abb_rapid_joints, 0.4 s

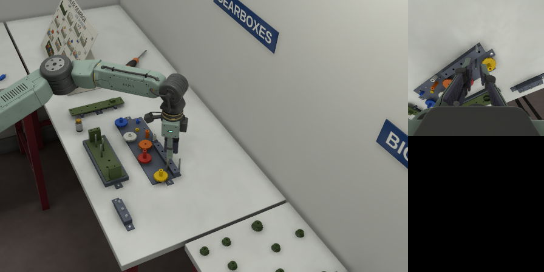R joints 0 104 89 71 -103 -96 -14, 720 -365 898, 0 0 -100, -85 -53 0, 16. Torso joints 593. Base. Camera -121 -1043 1921, 63 41 -66, 61 -78 9
MoveAbsJ [0.2,104.0,88.7,70.6,-102.9,-95.7,-13.8], vmax, fine, tool0;
g_MoveTo 16.0;
Set_torso [592.6];
Set_base [0.0,0.0,0.0];

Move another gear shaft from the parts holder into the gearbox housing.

MoveAbsJ [-0.3,101.7,89.4,72.3,-101.0,-93.9,-14.6], vmax, fine, tool0;
Set_base [-0.2,0.0,0.0];
